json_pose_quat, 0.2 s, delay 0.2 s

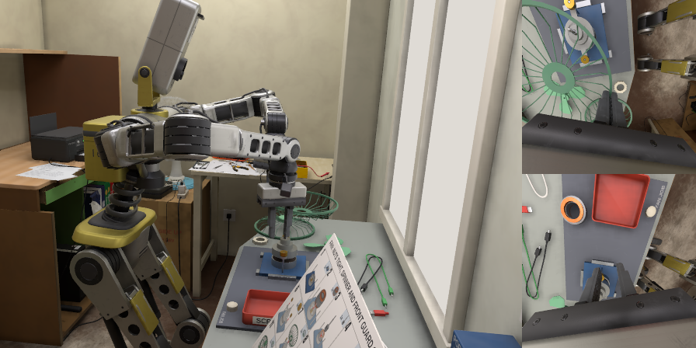R 440 -167 161, 0 0 -100, -90 -43 0, 28. L 389 73 187, 0 0 -100, -94 34 0, 2. Base. Camera 544 -1234 579, -14 96 -25, 99 16 4
{"right": {"position": [0.440, -0.167, 0.161], "rotation": [0.000, 0.846, -0.533, -0.001], "gripper": 0.028}, "left": {"position": [0.389, 0.073, 0.187], "rotation": [0.001, 0.574, -0.819, 0.000], "gripper": 0.002}, "base": [0.000, 0.000, 0.000]}

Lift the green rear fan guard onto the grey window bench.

{"right": {"position": [0.448, -0.102, 0.130], "rotation": [-0.002, 0.846, -0.533, -0.001]}, "left": {"position": [0.435, 0.176, 0.165], "rotation": [-0.001, 0.574, -0.819, -0.001], "gripper": 0.000}}
